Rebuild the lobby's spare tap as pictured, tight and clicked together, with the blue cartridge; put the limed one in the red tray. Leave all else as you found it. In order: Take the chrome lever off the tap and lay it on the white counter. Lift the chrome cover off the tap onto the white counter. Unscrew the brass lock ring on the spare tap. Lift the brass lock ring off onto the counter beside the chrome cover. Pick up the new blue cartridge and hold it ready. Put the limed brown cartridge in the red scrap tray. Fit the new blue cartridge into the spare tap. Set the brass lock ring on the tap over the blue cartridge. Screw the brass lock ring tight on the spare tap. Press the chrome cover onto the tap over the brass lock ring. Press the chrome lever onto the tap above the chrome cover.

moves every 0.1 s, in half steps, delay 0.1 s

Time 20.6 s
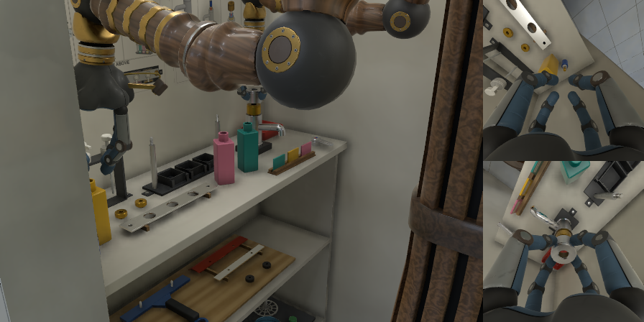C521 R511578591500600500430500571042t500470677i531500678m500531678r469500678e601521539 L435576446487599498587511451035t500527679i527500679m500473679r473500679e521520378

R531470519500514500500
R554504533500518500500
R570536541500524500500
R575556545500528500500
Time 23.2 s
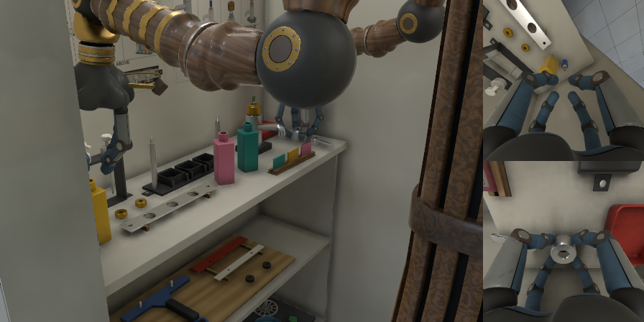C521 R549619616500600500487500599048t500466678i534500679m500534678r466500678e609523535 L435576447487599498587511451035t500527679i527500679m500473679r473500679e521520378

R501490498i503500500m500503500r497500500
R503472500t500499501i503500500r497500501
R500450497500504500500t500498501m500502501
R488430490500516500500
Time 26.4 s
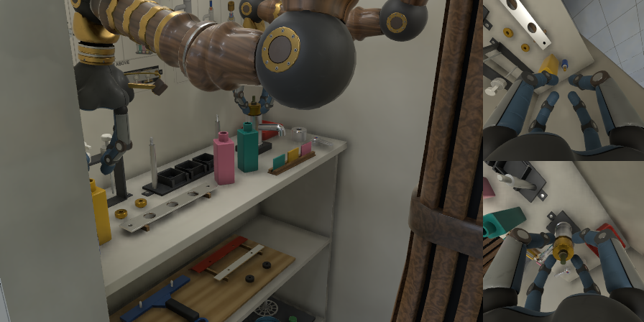C521 R510590591500600500560500580051t500465679i535500679m500535679r466500679e598522535 L435576446487599498587511451035t500527679i527500679m500473679r473500679e521520378

R503500500500494500500t500504500i495500500m500495500r506500500
Rt500504500i495500500m500494500r506500500
R503498500502496501500t500504500i495500500m500494500r501500499
R503498500502494501500t500502500i499500500m500499499
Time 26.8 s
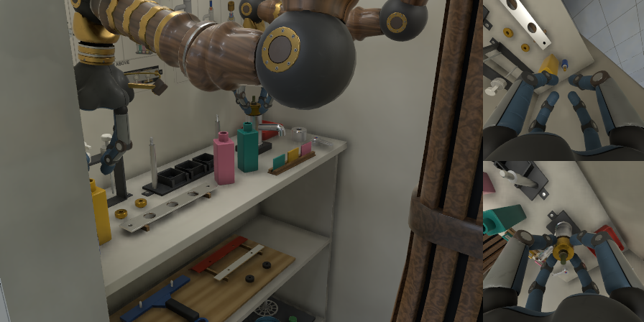C521 R511590591501600499557500582041t500469679i530500679m500530679r471500680e598522535 L435576446487599498587511451035t500527679i527500679m500473679r473500679e521520378

R501500498500494500500t500511494i482500491m500482490r521500490
R501500498500494500500t500521488i469500481m500469481r535500481
R503498500500488500500t500522487i467500479m500466479r536500478
R503496500500480500500t500521488m500467480r535500479
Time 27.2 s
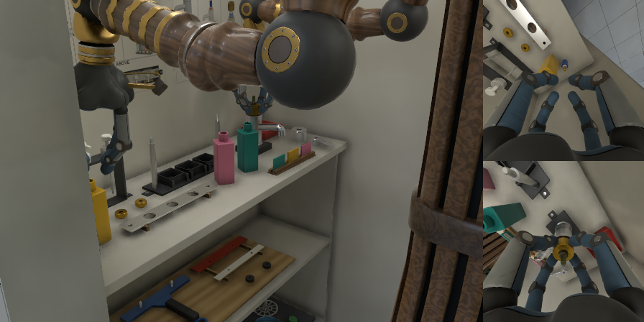C521 R511590591500600500553500585036t500472678i528500678m500527678r472500679e598522535 L435576447487599498587511451035t500527679i527500679m500473679r473500679e521520378

R503496500500470500500
R501496498500460500500
R501496498500446500500t500522487i466499479m501466479r537501477
R503496500499432502500t500525485i462499475m501462475r541501473e507496516
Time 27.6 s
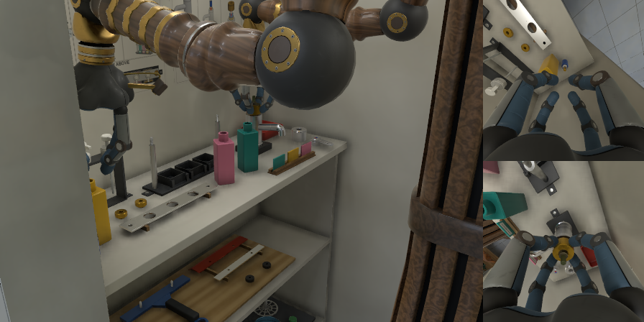C521 R511590591501600500533500594035t500472678i527501678m500527678r473500679e599522535 L435576447487599498587511451035t500527679i527500679m500473679r473500679e521520378

R503496500499416502500t500528482i459499471m501458470r544501469
R503496500500404500500t500529481i457499469m500456468r546501467
R501496498500400500500m500457469
R501496498500400500500e510492525
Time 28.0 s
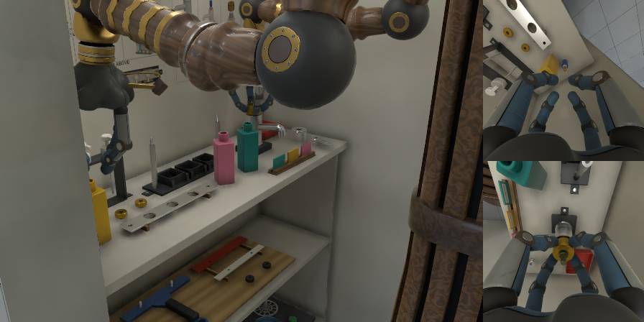C521 R511590591501600500473500596035t500472677i527500678m500527678r473500678e600521538 L435576447487599498587511451035t500527679i527500679m500473679r473500679e521520378

R503496500499400502500
R503496500499400502500
R503496500500400500500
R503496500500398500500e511488536
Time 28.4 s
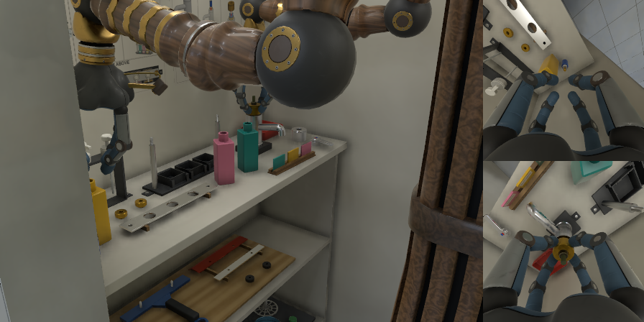C521 R511590591500600500414500551034t500473677i527500678m500527678r473500678e603520541 L435576447487599498587511451035t500527679i527500679m500473679r473500679e521520378

R503496500498398499500
R503496500498400499500
R503496500500400500500
R503496500500400500500e515480550
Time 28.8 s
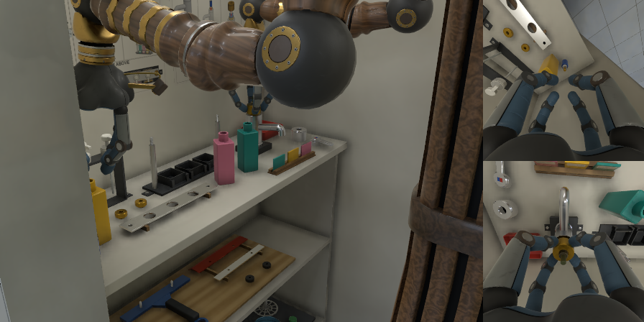C521 R511590591500600500403500477034t500473677i527500678m500527678r473500678e606518548 L435576447487599498587511451035t500527679i527500679m500473679r473500679e521520378

R503496500500400500500
R502496501498400499500
R502496501498400499500
R503496500500406500500
